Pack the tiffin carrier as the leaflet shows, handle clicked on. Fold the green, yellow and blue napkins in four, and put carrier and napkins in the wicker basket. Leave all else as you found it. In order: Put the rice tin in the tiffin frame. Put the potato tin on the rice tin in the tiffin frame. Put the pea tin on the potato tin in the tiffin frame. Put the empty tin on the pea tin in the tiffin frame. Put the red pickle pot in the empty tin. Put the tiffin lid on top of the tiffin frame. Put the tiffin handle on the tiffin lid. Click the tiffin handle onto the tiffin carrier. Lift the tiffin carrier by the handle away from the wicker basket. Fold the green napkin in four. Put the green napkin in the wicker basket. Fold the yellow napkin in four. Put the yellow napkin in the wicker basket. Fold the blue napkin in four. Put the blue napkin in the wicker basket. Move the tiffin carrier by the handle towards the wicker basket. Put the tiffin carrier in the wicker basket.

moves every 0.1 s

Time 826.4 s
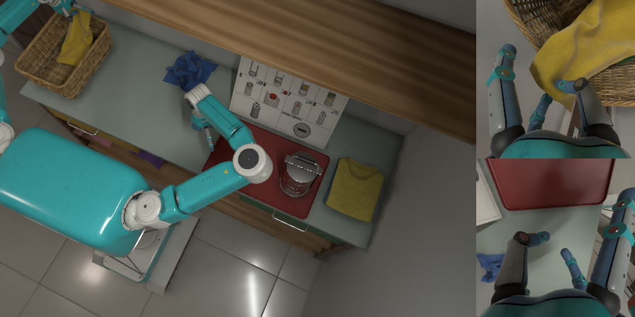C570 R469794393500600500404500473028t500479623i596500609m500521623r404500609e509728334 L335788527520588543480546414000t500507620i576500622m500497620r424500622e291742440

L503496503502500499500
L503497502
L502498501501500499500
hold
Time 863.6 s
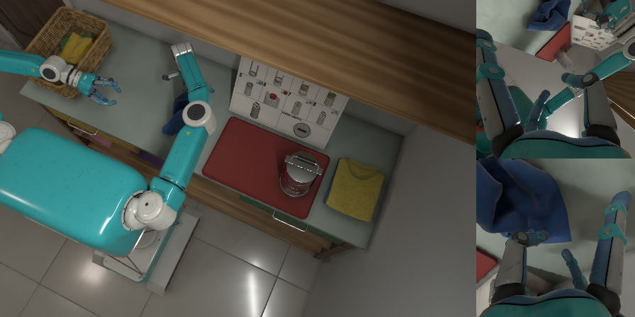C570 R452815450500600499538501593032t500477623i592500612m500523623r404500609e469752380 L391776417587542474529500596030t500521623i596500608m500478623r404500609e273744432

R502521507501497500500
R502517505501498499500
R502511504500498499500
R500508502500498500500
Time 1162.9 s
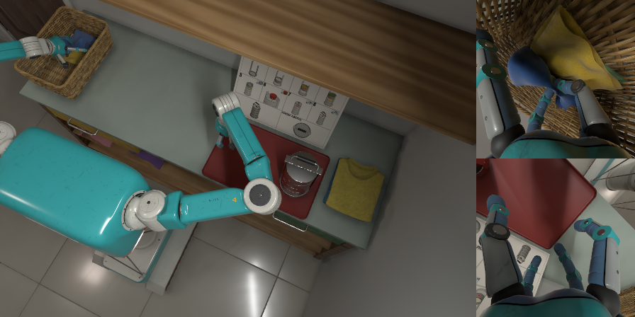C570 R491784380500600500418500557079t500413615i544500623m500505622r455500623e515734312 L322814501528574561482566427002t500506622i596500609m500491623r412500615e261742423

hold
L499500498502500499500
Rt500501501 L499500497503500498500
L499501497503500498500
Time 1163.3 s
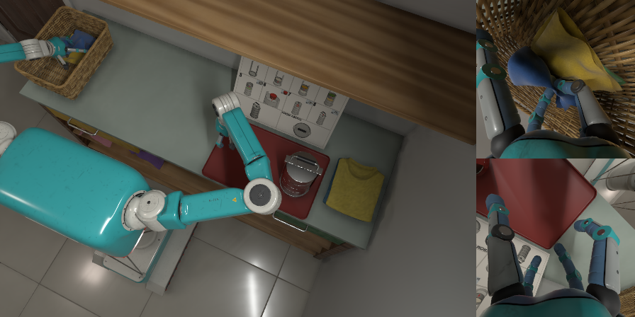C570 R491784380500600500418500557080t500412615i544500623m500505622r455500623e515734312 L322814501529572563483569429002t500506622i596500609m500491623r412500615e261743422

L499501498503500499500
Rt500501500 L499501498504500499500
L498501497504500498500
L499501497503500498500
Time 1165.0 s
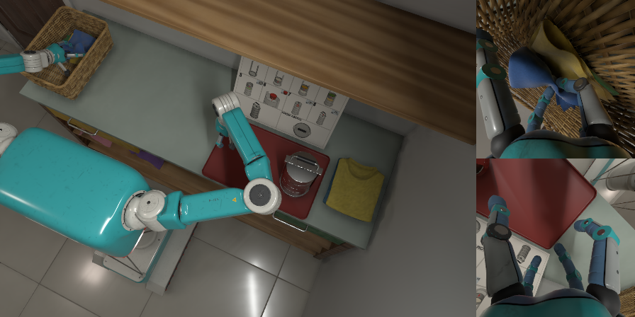C570 R491784380500600500418500557078t500414616i544500623m500505622r455500623e515734312 L321817499533562572487578439012t500513623i596500609m500488623r412500615e257748419

hold
Lt500501500
Rt500499500
hold
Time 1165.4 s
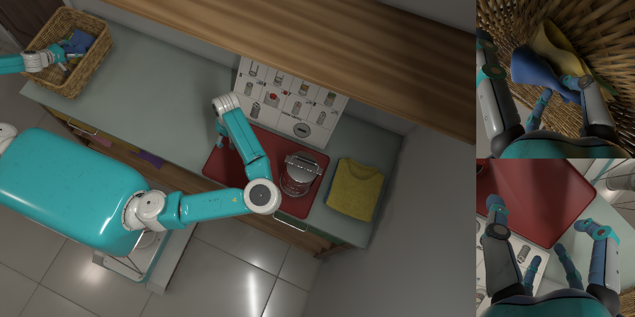C570 R491784380500600500418500557080t500412615i544500623m500505622r455500623e515734312 L321817499533562572487578439019t500517623i596500609m500484623r412500615e257748419

hold
Rt500501501
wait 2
Rt500501500
L499499498499500501500
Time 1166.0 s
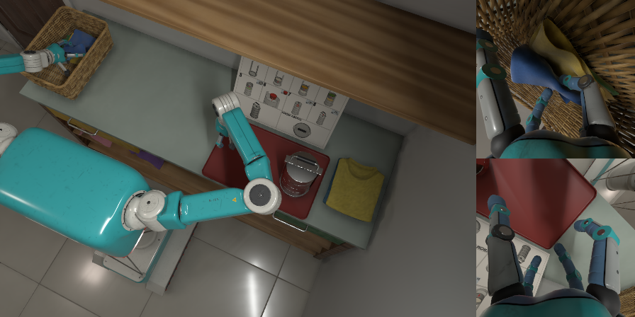C570 R491784380500600500418500557078t500413616i544500623m500505622r455500623e515734312 L321817499533562572487578439020t500517623i596500609m500484623r412500615e257748419

L499499497498500501500
Rt500499499 L499498497498500501500
L499498496498500501500
L498499496497500501500
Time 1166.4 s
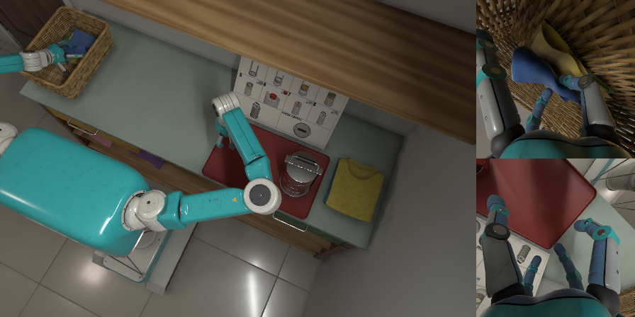C570 R491784380500600500418500557079t500413615i544500623m500505622r455500623e515734312 L321817497532565569486576436020t500517623i596500609m500484623r412500615e257746419

Rt500499500 L499499496497500501500
L499499496497500502500
L499498496497500502500
Rt500501501 L499498496497500501500
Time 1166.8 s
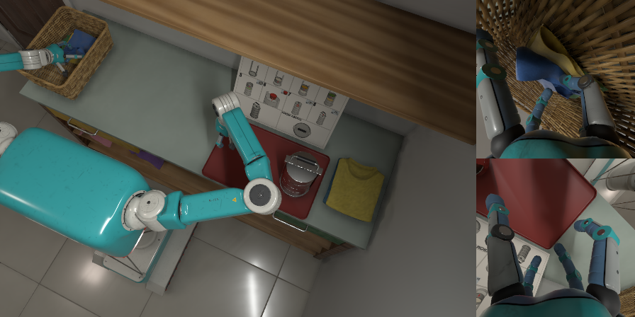C570 R491784380500600500418500557080t500412615i544500623m500505622r455500623e515734312 L320817496530568566484572433020t500517623i596500609m500484623r412500615e257745419

L499499496497500501500e502494501
L499499496497500501500
Rt500501500 L499498496497500501500
L498499496497500502500
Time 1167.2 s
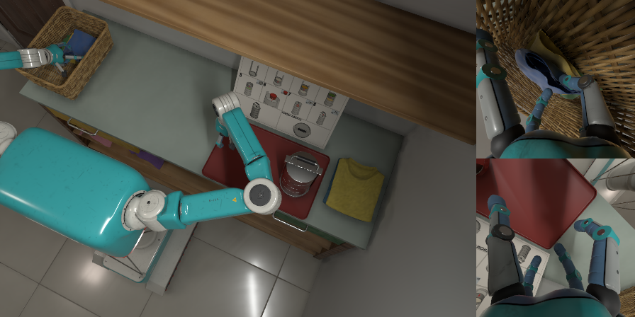C570 R491784380500600500418500557078t500413616i544500623m500505622r455500623e515734312 L320817494529572563483569430020t500517623i596500609m500484623r412500615e257743419

L498499497497500502500
Rt500499499 L499499497497500501500
L499498497497500501500
L499498497497500501500
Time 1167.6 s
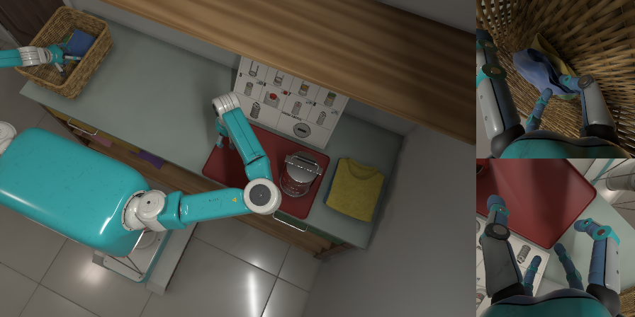C570 R491784380500600500418500557079t500413615i544500623m500505622r455500623e515734312 L320817493527575560481565426020t500517623i596500609m500484623r412500615e258741419

Rt500499500 L499499497498500501500
L499499497498500501500
L499499496497500502500
Rt500501501 L498499497497500502500
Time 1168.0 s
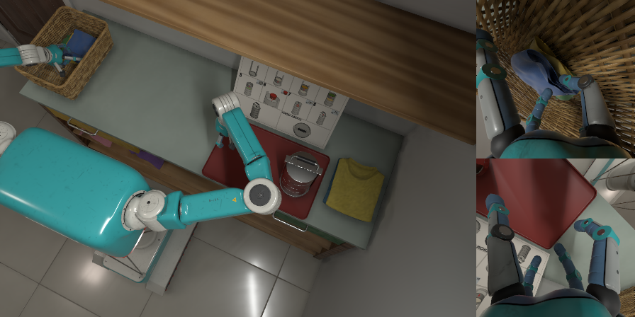C570 R491784380500600500418500557080t500412615i544500623m500505622r455500623e515734312 L319818492526578557480562424020t500517623i596500609m500484623r412500615e258741419

L499499497497500501500
L499498497497500501500
Rt500501500 L499498497497500501500
L499499497498500501500
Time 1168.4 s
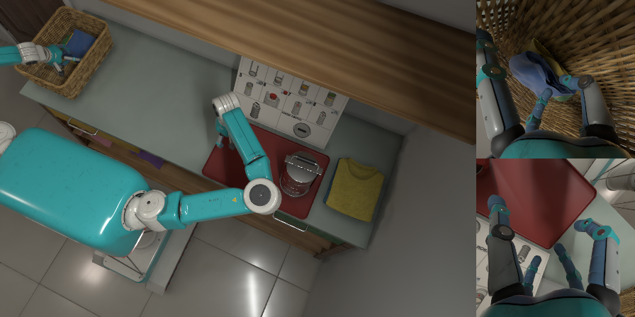C570 R491784380500600500418500557078t500413616i544500623m500505622r455500623e515734312 L319818491524581553479558421020t500517623i596500609m500484623r412500615e258740419

hold
Rt500499499 L500499499499500500500
L500498499
hold
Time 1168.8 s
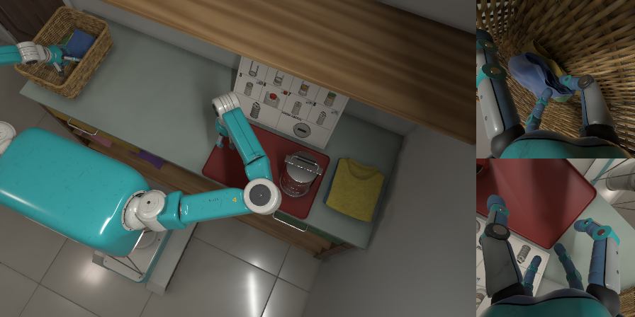C570 R491784380500600500418500557079t500413615i544500623m500505622r455500623e515734312 L319818490524582552479557421020t500517623i596500609m500484623r412500615e258740420

Rt500499500
hold
hold
Rt500501501 L499498498499500501500
L498497496498500501500
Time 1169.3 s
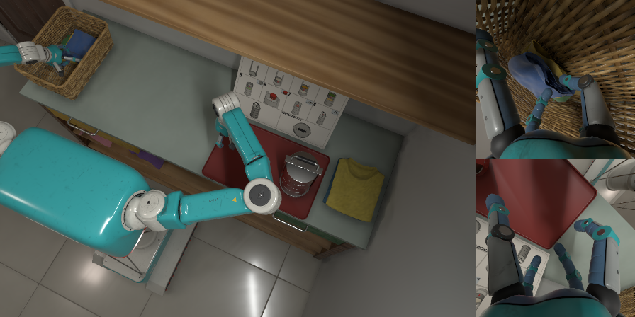C570 R491784380500600500418500557080t500412615i544500623m500505622r455500623e515734312 L319818490524582552479556420020t500517623i596500609m500484623r412500615e258739420

L498496494497500502500
Rt500501500 L497495492496500502500
L497492493495500502500
L498488494495500502500
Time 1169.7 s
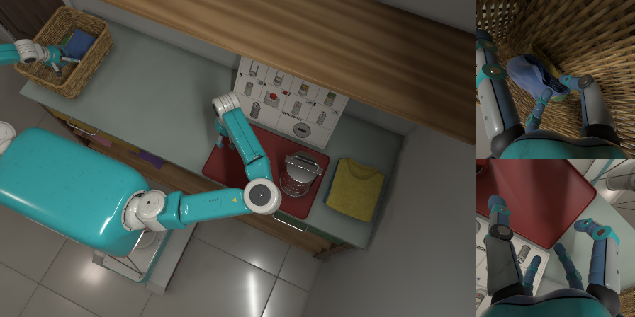C570 R491784380500600500418500557078t500414616i544500623m500505622r455500623e515734312 L317816487521586547477551417020t500517623i596500609m500484623r412500615e258738418

Rt500499499 L500485496496500502500
L500484497497500502500
L500483498497500501500
Rt500499500 L499484498496500501500
